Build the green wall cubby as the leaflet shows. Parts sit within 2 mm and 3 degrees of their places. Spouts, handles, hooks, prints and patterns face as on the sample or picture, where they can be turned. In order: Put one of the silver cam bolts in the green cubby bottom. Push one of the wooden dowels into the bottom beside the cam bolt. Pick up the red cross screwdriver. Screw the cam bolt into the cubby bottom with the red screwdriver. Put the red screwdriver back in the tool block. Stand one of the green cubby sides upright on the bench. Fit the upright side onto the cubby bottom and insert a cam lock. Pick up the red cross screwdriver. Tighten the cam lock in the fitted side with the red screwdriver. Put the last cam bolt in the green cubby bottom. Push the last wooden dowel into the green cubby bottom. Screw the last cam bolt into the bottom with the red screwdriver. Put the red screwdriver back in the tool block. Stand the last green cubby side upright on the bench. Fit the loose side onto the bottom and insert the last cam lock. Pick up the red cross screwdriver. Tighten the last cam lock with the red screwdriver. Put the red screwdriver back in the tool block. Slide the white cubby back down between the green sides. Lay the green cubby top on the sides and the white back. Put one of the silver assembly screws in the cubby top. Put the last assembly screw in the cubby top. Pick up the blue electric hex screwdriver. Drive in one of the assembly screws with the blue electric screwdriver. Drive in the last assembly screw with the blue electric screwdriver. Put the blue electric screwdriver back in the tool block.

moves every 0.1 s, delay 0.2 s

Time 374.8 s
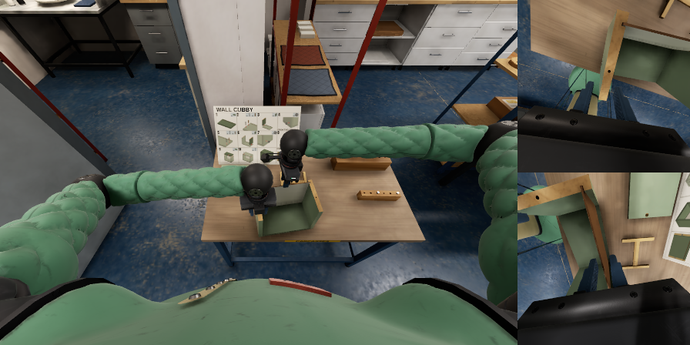C555 R522661356497600500486500599022e644586329 L496664327502600500600498506037e370627325 E500554

R484531541500504499495e473515516 L460499548501530500500
R488544537500505499490e475522511 L460500549501530500494
R492548533501505500500e475524508 L462499546501530501500
R494548533501505500500e473524508 L461498547501531501493
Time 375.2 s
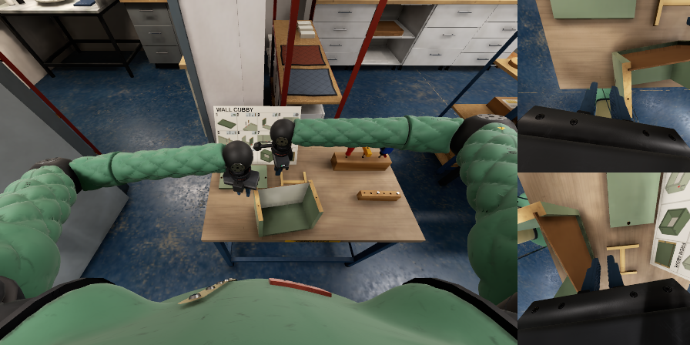C555 R517673373499600499492501600008e635590335 L481663346502600500593498464018e356610326 E500554

R494547532501505499500e472524508 L462499547501531500500
R494544530501505499492e471523508 L462500547500530500497
R495535524501504499500 L463502546500529500500
R497526518501503500500 L465506544501529500495
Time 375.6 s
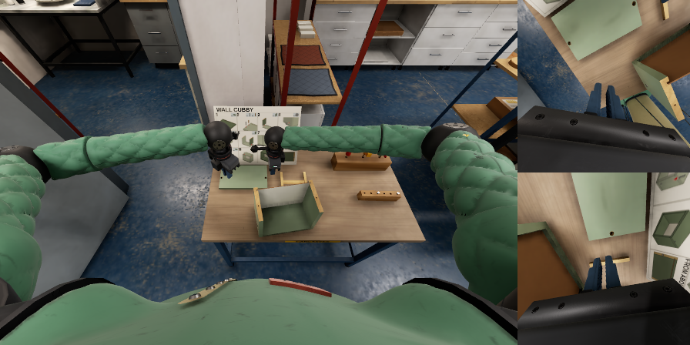C555 R514691386500600499498501600000e627597338 L466663365502600500572499430005e347599324 E500554

R498515510 L470515538501527500500
R501506504 L476525531501524501500
R501501500501500500500 L484537523501522501500
L489547515501519500500
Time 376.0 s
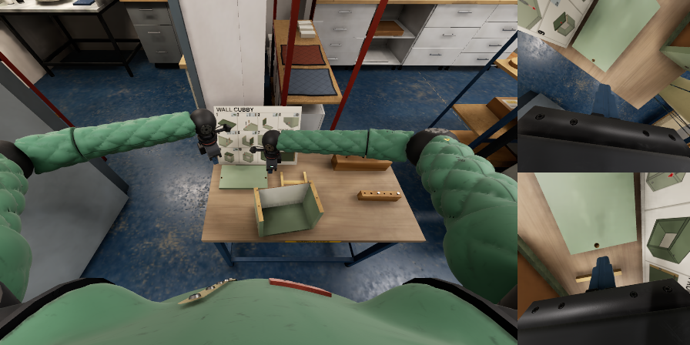C555 R514701392500600499502501600000e621603339 L452668383502600499538498407000e343592322 E500554

L492553511501517500500e513517505
L494553507501515500500
L497542506501511500500
L498533503501508500500
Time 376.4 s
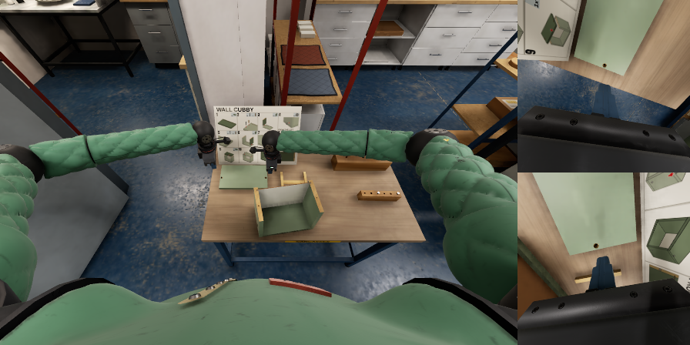C555 R513702393500600500502500600000e620603339 L447689391502600499511499401000e345597323 E500554

L499518501501505501500
L500508500
L502501499500501500500
hold
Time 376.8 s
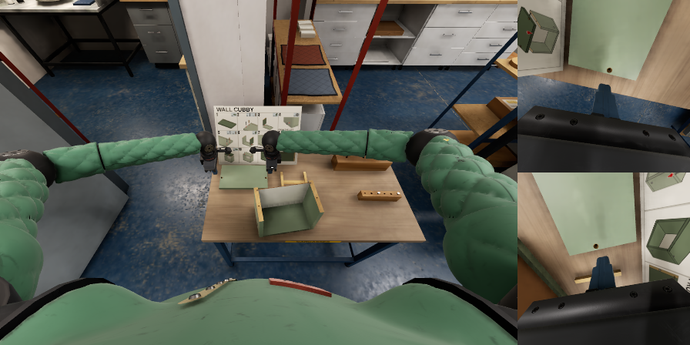C555 R513702392500600500502500600000e620603339 L446702393501600500500500400000e349602323 E500554

hold
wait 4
R502499499
L502498499
hold
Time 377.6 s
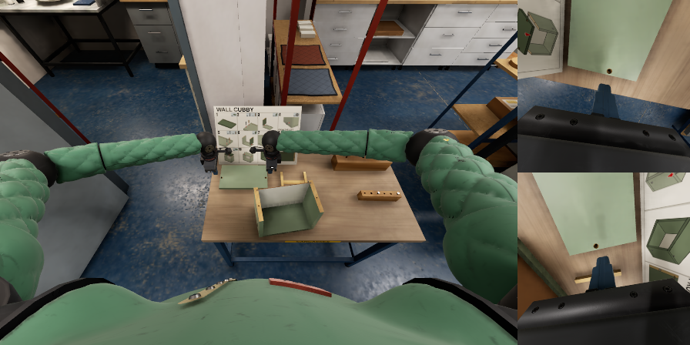C555 R514702393500600500502500600000e620603339 L446702393502600500499500400000e349603323 E500554

R501498499
hold
R501499499 L500499499
R501502499 L501501499
R501505499 L501505500
R502511498500501500500 L502511501501501501500
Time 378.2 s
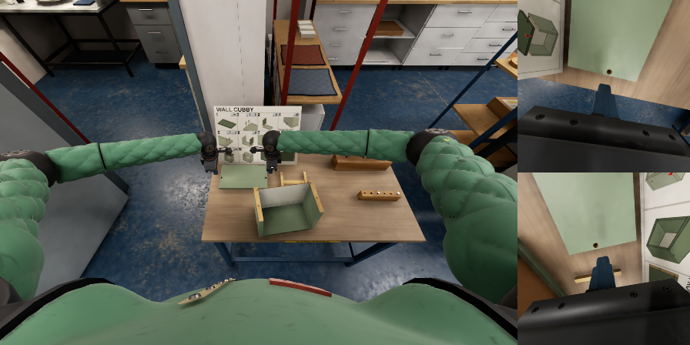C555 R514702393500600500502500600000e620603339 L446702393502600500499500400000e349603323 E500554

R502516497 L502515502501502501500
R501518497500501500500 L503517501
R501515499 L502515501
R499509499 L504508500
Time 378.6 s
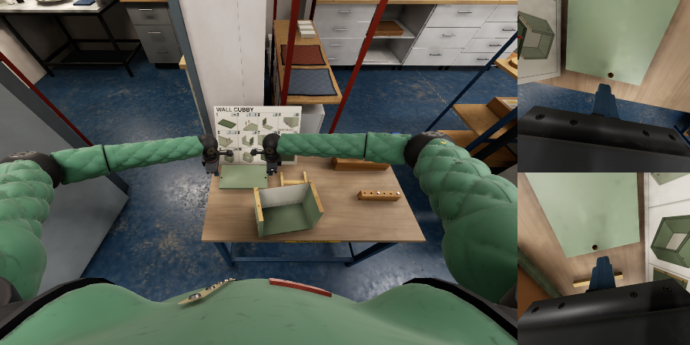C555 R514708392500600500503500600000e619607338 L447708394501600500498500400000e352606324 E500554

R496503499 L506502499
R495499499 L505498498
R497498499 L504498498
hold
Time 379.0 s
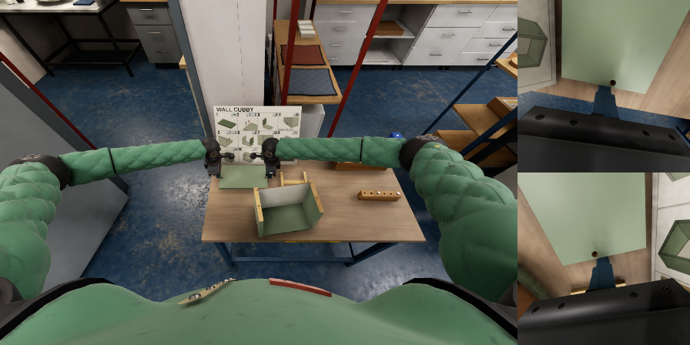C555 R513712392501600500503500600000e617609338 L448712394501600500498500400000e353607324 E500554

R497498499 L505498499
Le507500507
Re494500503
hold
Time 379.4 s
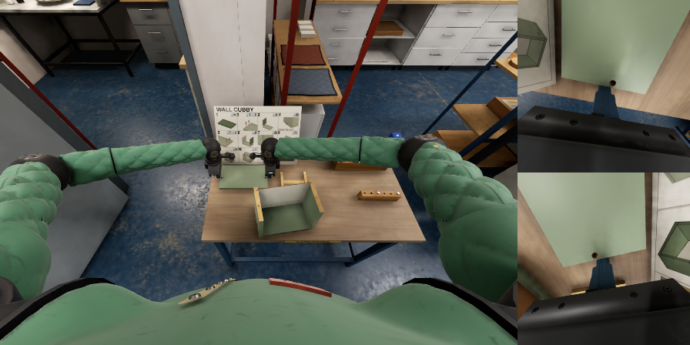C555 R513712392501600500503500600000e617609338 L448712394500600500498500400000e353607325 E500554

hold
R497493499 L505493499
R497485499 L505485499
R496472499 L504472499
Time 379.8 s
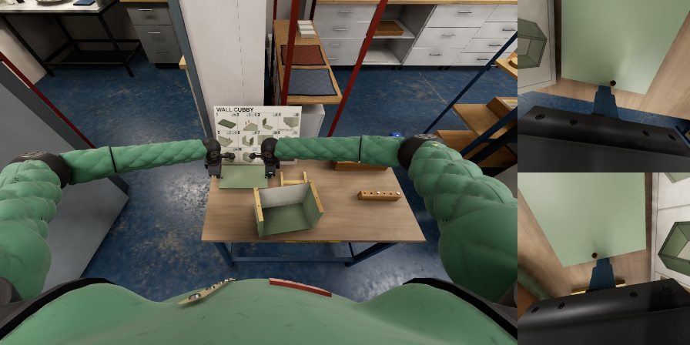C555 R513712392501600500503500600000e617608339 L448712394500600500498500400000e353607325 E500554

R496461498 L504461498
R497453498e506481506 L505454498
R497450498e506479507 L505450498
R497448499e505479507 L504448499
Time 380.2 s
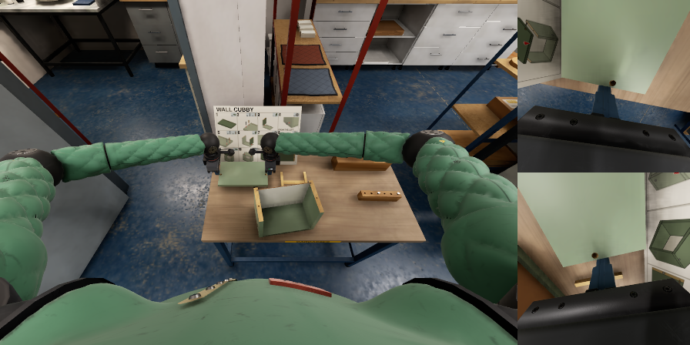C555 R513700392502600500503500600000e621602340 L448700393500600500498500400000e349601325 E500554

R498449498e506480505 L505449498
R501454496e507482503 L508454495
R503457493500499502500e509484501 L510456492
R507461489e511485499 L514461487500499499500
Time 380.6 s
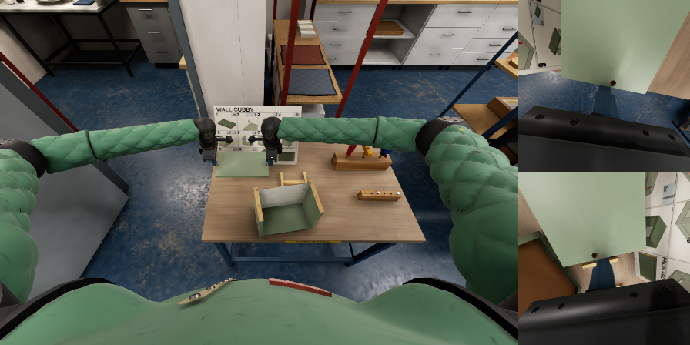C555 R513680392501600500503500600000e625592341 L448680393500600501498501400000e345592325 E500554

R510465486500499501500 L517465483
R513471482500498501500 L520471478499499499500
R515476479 L522475475499498499500
R518481477500498502500 L525480472500498498500
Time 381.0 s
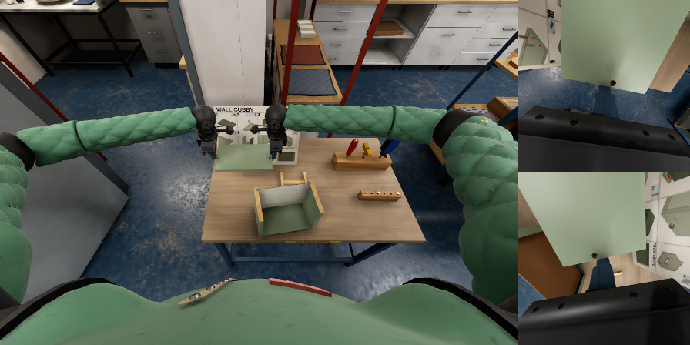C555 R517665387501600500502500600000e633585339 L452665387499600501499501400000e344588326 E500554

R521484474500497501500 L528485469500498498500
R524488470499497501500 L531489465500498499500e513505511
R526492467499497501500 L533492462500497499500e515507512
R527496466500496501500 L535495459500497499500e518511512
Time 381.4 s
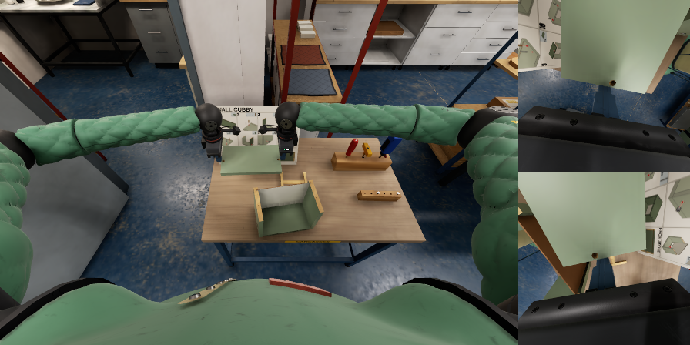C555 R526658377501600501499499600000e644582331 L461659376500600500503500400000e346589328 E500554

R529497464500496502500 L537497458500497499500
R529498464500497502500 L537497458500497498500
R528498464499497501500 L536497458500497498500
R527498464499496501500e525493472 L535498457499497498500
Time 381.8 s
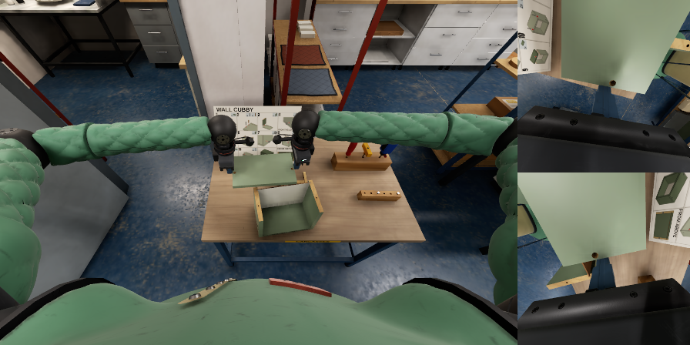C555 R539657363501600501494500600000e657580319 L474657359499600501508501400000e353594332 E500554

R526498465500496501500e525491471 L535498458500497499500
R524498468500497501500 L533499462500498499500
R521500470499498501500 L529500466500498498500
R511503480499498501500 L519503478
